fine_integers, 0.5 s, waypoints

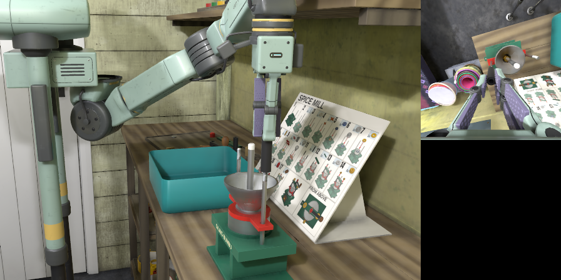R 478 -523 291, 1 0 -100, 26 97 0, 15. Base. Camera 194 -1147 448, 28 93 -25, 96 -28 1
47849,-52327,29065,4093,31086,57,1516,0,0,0

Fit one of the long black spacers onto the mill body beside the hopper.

47962,-51943,27265,4119,31111,-16,793,-54,101,-8
